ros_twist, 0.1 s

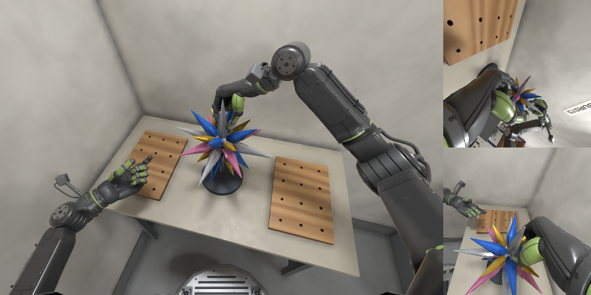R 486 -3 1032, -27 24 -93, 65 76 1, 12, tips 16 27 124, 15 64 125, 7 45 62, -11 43 56, -22 42 51. L 416 229 948, 35 -72 60, -64 28 71, 40, tips 15 -9 124, 15 -84 125, 7 -43 74, -10 -40 66, -22 -39 59. Base. Head 0 52. Camera 98 1 1417, 61 0 -79, 0 -100 0

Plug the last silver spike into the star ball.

right_twist: {linear: {x: 0.001, y: -0.001, z: 0.118}, angular: {x: 0.00, y: 0.00, z: 0.00}}
right_gripper: {position: 0.017}
right_thumb: {thumb_x: 0.000, thumb_y: -0.016, thumb_z: 0.001}
right_index: {index_x: 0.000, index_y: 0.012, index_z: 0.001}
right_middle: {middle_x: 0.000, middle_y: 0.000, middle_z: 0.000}
right_ring: {ring_x: 0.000, ring_y: 0.000, ring_z: 0.000}
right_little: {little_x: 0.000, little_y: 0.000, little_z: 0.000}
left_twist: {linear: {x: -0.005, y: -0.002, z: 0.002}, angular: {x: 0.00, y: 0.00, z: 0.00}}
left_gripper: {position: 0.040}
left_thumb: {thumb_x: 0.000, thumb_y: 0.000, thumb_z: 0.000}
left_index: {index_x: 0.000, index_y: 0.000, index_z: 0.000}
left_middle: {middle_x: 0.000, middle_y: 0.000, middle_z: 0.000}
left_ring: {ring_x: 0.000, ring_y: 0.000, ring_z: 0.000}
left_little: {little_x: 0.000, little_y: 0.000, little_z: 0.000}
cmd_vel: {linear: {x: 0.000, y: 0.000}, angular: {z: 0.00}}
head: {pan: 0.00, tilt: 0.00}
